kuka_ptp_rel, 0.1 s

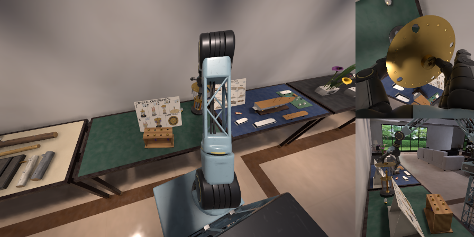R joints 19 40 -10 87 4 30 8, 818 -393 314, 31 -24 -92, 74 -55 39, 107, tips 0 -67 176, 30 108 170, 0 64 179, -30 98 175. Torso joints 664. Base. Head -22 48. Camera 15 173 964, 62 -25 -74, -38 -93 0

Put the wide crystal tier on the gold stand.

PTP_REL {A1 0.04, A2 0.48, A3 0.08, A4 0.09, A5 0.06, A6 -0.58, A7 0.01}
GRIP(92.2)
